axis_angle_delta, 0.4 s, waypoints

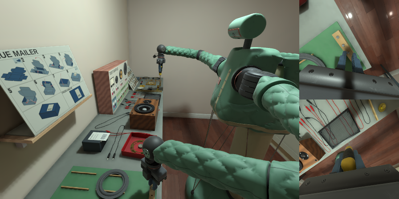R 590 -531 1138, 0 1 -100, -33 -94 -1, 29. L 536 533 855, 0 -1 -100, -75 67 0, 18. Base. Camera 495 952 1443, 13 -91 -40, -99 -14 1

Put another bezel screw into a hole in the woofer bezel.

right position: 0.0 0.0 0.0; rotation: 0.83 -0.54 -0.09 0.1; gripper: 1.9
left position: 0.1 -0.1 -1.6
base: 0.0 0.0 0.0
